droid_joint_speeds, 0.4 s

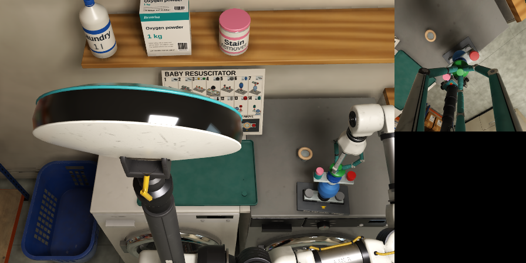R joints 128 83 -106 89 -86 110 -14, 424 -516 273, -1 1 -100, -94 -35 1, 16, tips 0 -14 199, 12 6 199, -13 8 199. Torso joints 367. Base. Camera -262 -110 1564, 54 6 -84, 4 -100 -4

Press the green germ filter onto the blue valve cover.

[-0.06, 0.02, 0.07, 0.00, -0.01, 0.01, 1.03, 1.00, 0.000, 0.000, 0.000, 0.000, 0.000, 0.000, 0.000, 0.000, 0.000, 0.000, 0.000, 0.000, 0.000]
